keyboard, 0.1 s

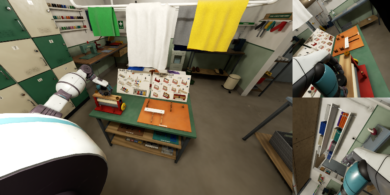R 647 338 -165, 25 -15 96, 97 -3 -25, 119, tips 21 -14 152, 30 130 154, 6 130 155. L -383 552 741, -1 100 1, -99 0 -13, 37, tips 21 -29 153, 30 -87 154, 6 -86 154. Base. Head 37 39. Camera 749, 0 63 78, 100 0 0

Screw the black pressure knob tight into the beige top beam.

L> s1 q6 thumb 0 1 0 middle 0 -2 0
